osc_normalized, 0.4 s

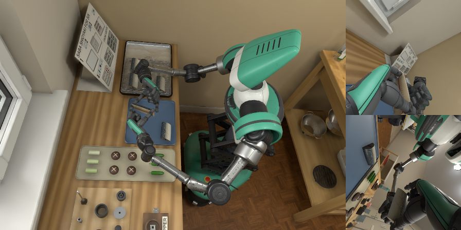R 543 39 182, 35 92 -15, -92 37 11, 71, tips 15 -12 123, 16 103 125, 6 44 75, -10 40 66, -22 39 60. L 564 61 199, -32 -94 9, -93 33 15, 64, tips 15 8 124, 15 -97 126, 6 -45 63, -11 -43 56, -22 -42 51. Base. Camera 559 724 1191, -12 -53 -84, -99 3 12

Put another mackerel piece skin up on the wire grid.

[0.026, 0.069, -0.013, 0.000, 0.000, 0.000, -0.48, 0.000, 0.000, 0.000, 0.000, 0.000, 0.000, 0.000, 0.000, 0.000, 0.000, 0.000, 0.000, 0.000, 0.000, 0.000, 0.000, 0.000, 0.000, 0.000, 0.000, 0.000, -0.02, 0.000, 0.000, 0.000, 0.000, 0.000, 0.000, 0.000, 0.000, 0.000, 0.000, 0.000, 0.000, 0.000, 0.000, 0.000, 0.000, 0.000, 0.000]
